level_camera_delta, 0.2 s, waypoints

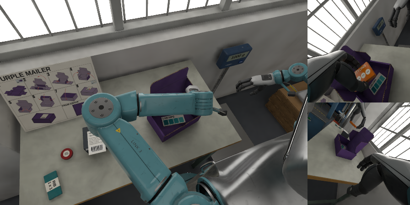R 506 722 522, -25 97 4, -96 -26 14, 66, tips 15 6 125, 21 87 126, 4 87 125. L 179 628 380, 0 100 3, -3 3 -100, 46, tips 14 -13 124, 21 -74 125, 4 -75 125. Base. Camera 881, 4 85 52, 100 -5 0

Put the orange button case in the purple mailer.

R500500499t500500500i500500500m500501500 L486549518500504500485t501477496i500514497m500508498 B500500500
